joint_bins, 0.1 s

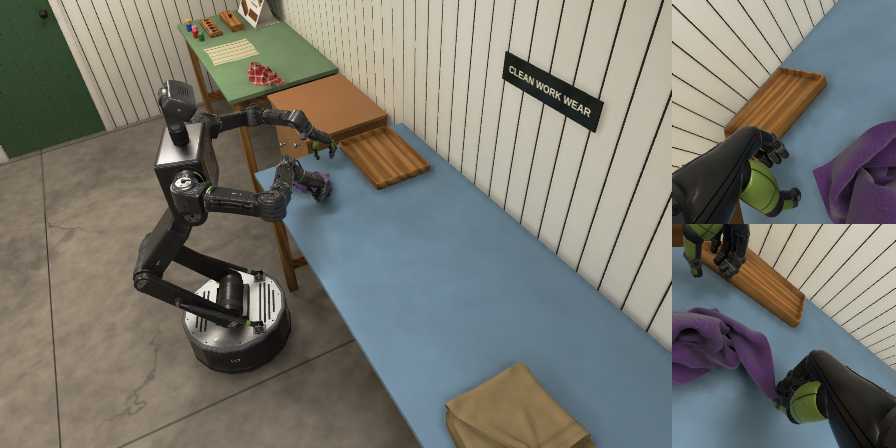R joints 88 25 -99 108 48 -72 80, 488 -9 70, 0 0 -100, 98 22 0, 0, tips 15 40 124, 22 50 126, 3 49 125, -13 47 122, -28 49 110. L joints 61 47 -57 104 46 -82 50, 546 230 97, -3 0 -100, -100 -4 3, 43, tips 15 -18 124, 21 -76 125, 4 -76 125, -13 -77 122, -28 -79 109. Torso joints 371. Base. Camera 504 -1697 1419, 2 74 -67, 99 -11 -9

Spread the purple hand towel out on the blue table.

129 130 128 128 131 132 120 0 128 128 128 128 128 128 128 128 128 128 128 128 128 128 128 126 123 126 125 122 126 135 116 128 128 128 128 128 128 128 128 128 128 128 128 128 128 128 128 128 128 128
